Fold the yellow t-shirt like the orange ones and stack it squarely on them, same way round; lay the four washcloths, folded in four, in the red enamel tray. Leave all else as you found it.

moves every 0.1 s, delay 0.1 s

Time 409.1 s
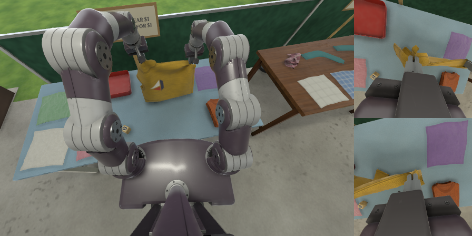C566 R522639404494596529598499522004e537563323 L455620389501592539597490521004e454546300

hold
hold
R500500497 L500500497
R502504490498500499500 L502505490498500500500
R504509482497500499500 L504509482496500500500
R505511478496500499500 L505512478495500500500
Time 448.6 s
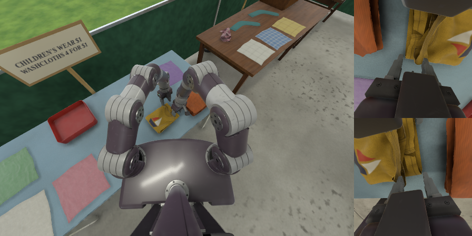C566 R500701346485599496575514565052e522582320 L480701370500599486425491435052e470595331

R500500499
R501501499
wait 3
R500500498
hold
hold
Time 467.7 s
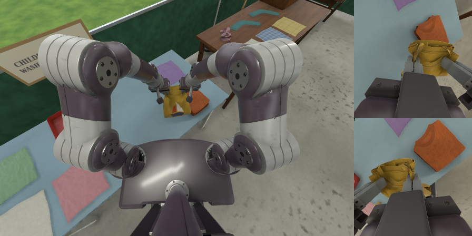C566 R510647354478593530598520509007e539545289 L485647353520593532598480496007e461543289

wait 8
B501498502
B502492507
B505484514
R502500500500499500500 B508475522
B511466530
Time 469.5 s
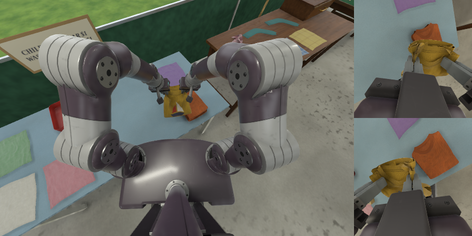C565 R511647354478593529598520510007e539545290 L485647353520593532598480496007e462543289

B523435559
B524434560
B524433560
B523434559
B522436558
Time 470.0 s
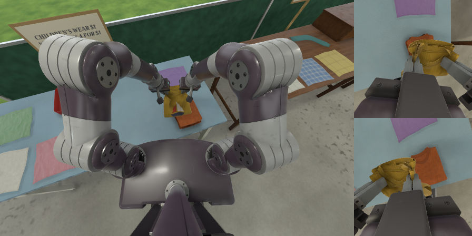C565 R510647354478593529598520510007e538545290 L485647353520593532598480496007e461543289

B522439555
B520443551
B518448546
B515454541
R499500499 B513461535
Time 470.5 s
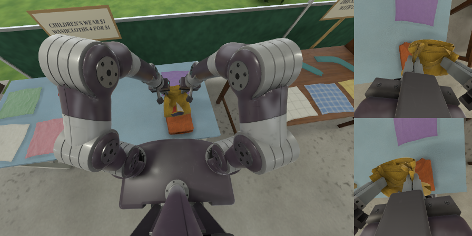C566 R510647354478593529597520510007e538545289 L484647353520593531598480496007e460543289

B510469528
B508477521
B505486513
B502494506
hold
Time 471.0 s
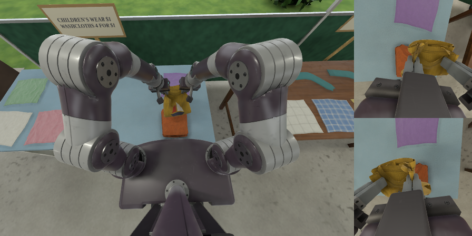C566 R510647354478593529597520510007e538545289 L484647353520593531598480496007e460543289

hold
hold
hold
hold
hold
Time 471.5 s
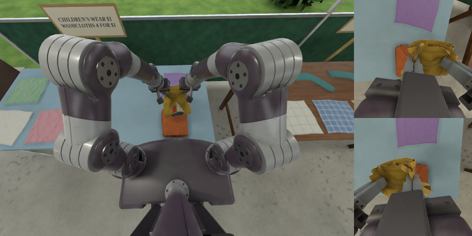C566 R510647354478593529597520510007e539545289 L485647353520593532598480496007e461543289

hold
hold
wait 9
R498508489499499500500 L498508487499498500500
R496516478499498500500 L496516476498497500500
R496519474499497500500 L495519472498497500500
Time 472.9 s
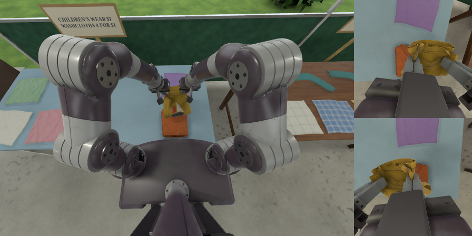C566 R510648352478593529597520510007e538545289 L484648351520593531598480497007e461543288

R496519475499497500500e497503499 L495519473498497500500
R497519478498497500500 L496520475498497500500
R498519480498497500500 L497520477498497500500
R498519479498498500500 L497519478498498500500
R498519479498498500500 L498519478497499500500
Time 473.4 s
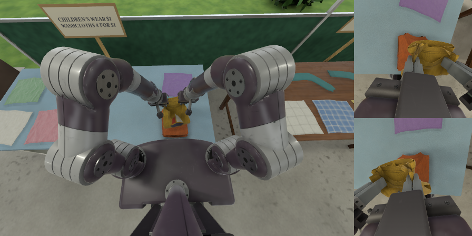C566 R509658340477594525597520514007e537548288 L482658338518594529598480503007e461546284

R498519482498499500500 L499519481
R498520486498499500500e496510503 L499520485498499500500
R499520493498499499500 L499520492497499499500
R500519501497499499500 L499519500e503513513
R500518508497500500500 L500518508497500500500
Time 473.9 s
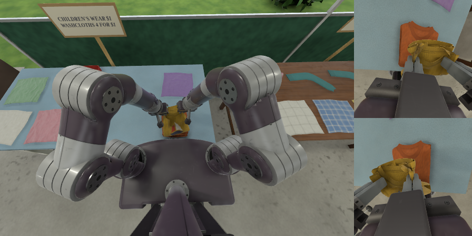C565 R508668332477595522597520515007e535553289 L482668330518595526598480505007e460553282

R501519512497501500500 L500519513497500500500
R502519514498501500500 L501519515497501500500
R501518513498501500500 L500518514497501500500
R501517512497501500500 L500517513497501500500
R501516511497501500500 L501517513497501499500
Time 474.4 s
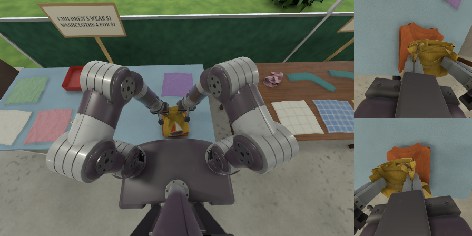C566 R508678338478596517597521512007e533561298 L482678336519596520598480505007e463560295

R501516511497501499500 L501517513497501499500
R501516510497501499500 L500516511497501500500
R501516509496501500500 L500515510497501500500
R501515508496502500500 L501515509496501500500
R501515508497501500500 L501515509496501500500
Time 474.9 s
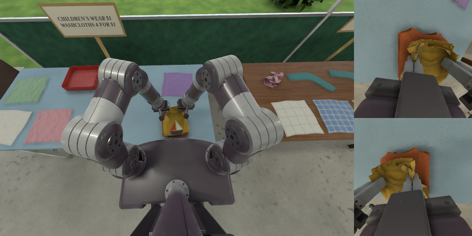C566 R508687343478597510597521509007e531568309 L482686342520597513598480503007e464568306

R500515507497501500500 L501515508496500500500
R500514506496501500500 L501514507496500500500
R501514505496501500500 L500514505495500500500
R501514504496500500500 L500514505496500499500
R500513504496500500500 L501513504496500499500
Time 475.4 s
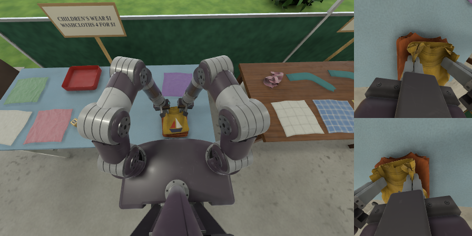C566 R509694347479598503598521505007e530575317 L482694346520598504598480504007e465575316

R500507502
L500503500
R500500499
hold
hold
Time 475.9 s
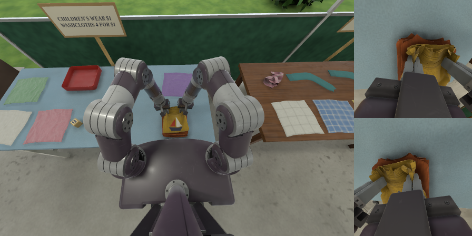C566 R509698348479598499598521504007e530578321 L482698348521598501598479504007e465578320

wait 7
L500500499500500500500
hold
hold
hold
hold
hold
hold
R500501497 L500500498
R500501495 L499500497
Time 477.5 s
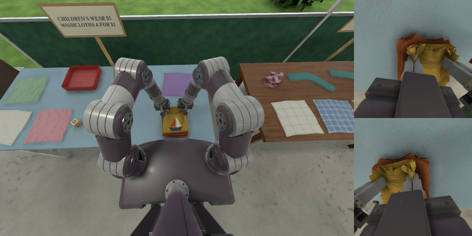C566 R509698348479598500598521504007e530578321 L482698347521598501598479504007e465578320

R499500494 L499501497
R499500494 L499501497
R499501494 L499501497
R500501494 L499500497
hold
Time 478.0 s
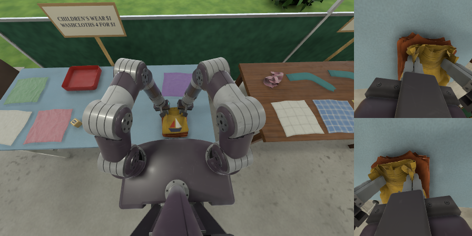C566 R508698346479598500598521504007e529578319 L482698346521598501598479504007e465578319

L500500498
hold
hold
R502501499499500499505 L498501499500500500506
R504500499499500499517 L496501499500500500518
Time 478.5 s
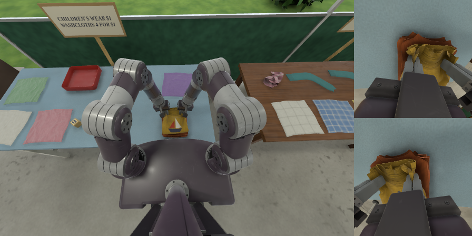C566 R509698345479598500598521504007e529578319 L482698346521598501598479504007e465578319

R505500500500500500500 L495500499
R505500500501500500512 L494500499500500500512
R506500499 L494500499
R506500499500500500512 L494500499500500500512
R507500500 L493500499
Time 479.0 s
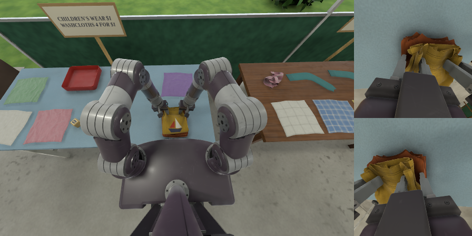C566 R511698345479598500598521504047e531578319 L479698346521598501598479504048e463578319

R508500500 L492499499
R509496499 L491495499
R510492499 L490492499
R513493500 L488493499
R516496500 L486496499
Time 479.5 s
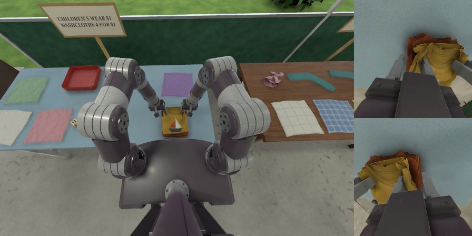C566 R516696345479598499598521504048e534576319 L474696345521598501598479504049e460576318

R516497500 L484498499
R516496500 L483496499
R516490501 L484489500
R515481503 L486481502
R513469505 L487470505500500501500
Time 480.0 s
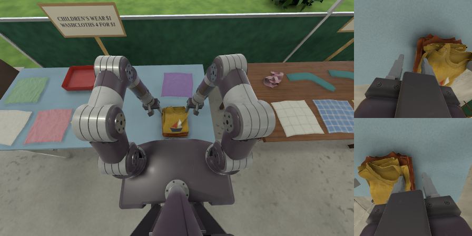C566 R525692346479598499598521504048e540573318 L466692346521598501598479504049e454573317

R511464506 L488464505
R507476504 L493475503
R503491501
L500500500
hold
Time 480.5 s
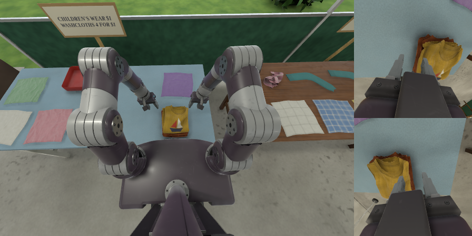C566 R528680348479598499598521504048e543564314 L462680347521598501598479504049e451564313

hold
hold
hold
hold
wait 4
L516509504
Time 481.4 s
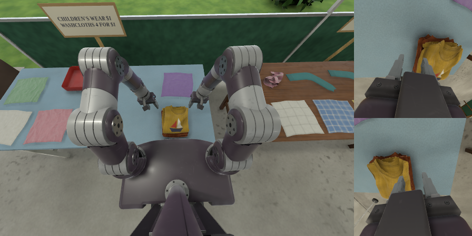C566 R528681348479598499598521504048e543564314 L462681347521598501598479504049e451564313

L531517507
L532520507
L524519505
L514519503
L508518502
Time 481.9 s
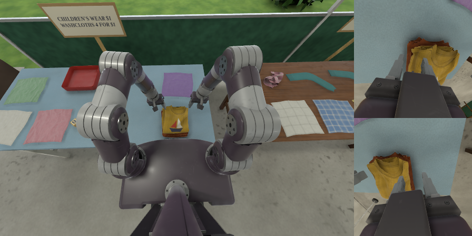C566 R528681348479598499598521504048e543564314 L474689351520598500598480504049e458571318

L504516501
L503515500
L502513500
L501510500
L500507500
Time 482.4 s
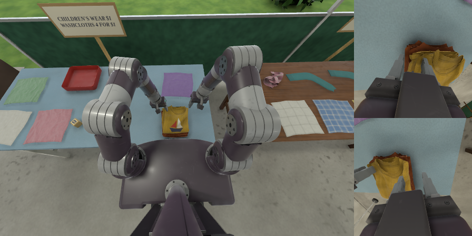C566 R528681348479598499598521504048e543564314 L476697351521598500598479504049e461578321

L499505499
L498503499
L497501499
L495500498
L493500498
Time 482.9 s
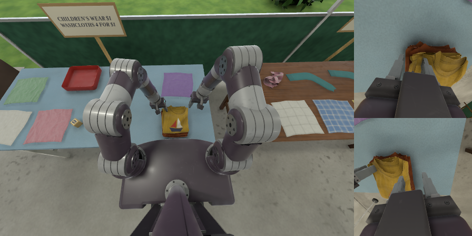C566 R528681348479598499598521504048e543564314 L475699351521598501598479504049e460580322

L491500498
L491500498
L493500499
L494500499
L496497499
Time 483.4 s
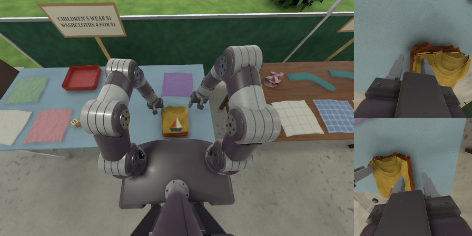C566 R528681348479598499598521504048e543564314 L471699351521598501598479504049e457580321

L497494499
L498491499
L498488499
L496484500
L494479501
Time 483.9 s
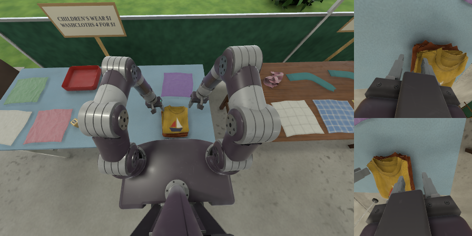C566 R528681348479598499598521504048e543564314 L469694351521598501598479504049e456576320

L491475501
L489473503
L492483501
hold
L500500499
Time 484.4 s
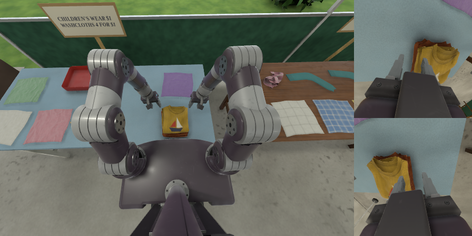C566 R528681348479598499598521504048e543564314 L465683352521598501598479504049e453568316

hold
R500500501500499500500 L500500501500501500497
R500500508501493499500 L501500507501507501500
R500501515502487498497 L502501513502513502497
R500502519503484497500 L502501516503516503500
R500503520503483497497 L502502516503517503500
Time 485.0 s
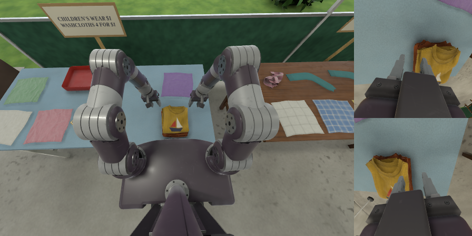C566 R528681352481598498597519514045e543565316 L466684355519598500598481494044e454569318

R500503519503483498500 L502501516503517502500
R500503519503483498500 L502502517503517502496
R500504518503484497500 L503502516502517503500
R499504518503484497496 L503503516503517503500
R499504518503483498500 L502503516503517503500
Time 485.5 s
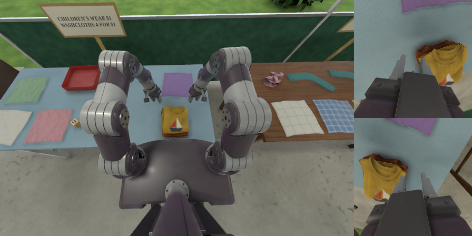C566 R528683362486599498589514544042e541570322 L467685364514599499592486463040e456573322

R500504519504483498500 L502503517503516503496
R500505518504483497500 L503503516503516502500
R500506518503484497497 L503503516503517502500
R500506517502484498500 L502504516502517502500
R500506518502485498500 L502505517502517502500
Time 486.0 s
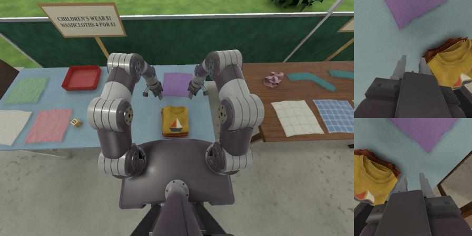C566 R528685372491600499571507570035e539577326 L468686373510600500576493436036e459578326

R499507519502486498500 L503506518501517502500
R499508519501485498500 L503507519501517502497
R499509519501485498500 L503508520501516502500
R499510520502485498497 L503509520502517502500
R500511520502486498500 L503511519502517502500
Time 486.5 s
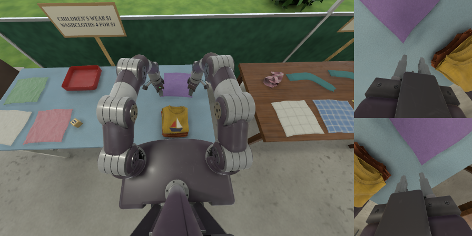C566 R528689383494600498549504587035e538586332 L469690383506600499553496415033e461588331

R500512519501486498500 L503512519501517502500
R500513517501485498500 L503513518501517502500
R499514515502485498500 L503513516502517501497
R499515512502486498500 L502514513502517501500
R500515510501486498500 L502515510501516502500
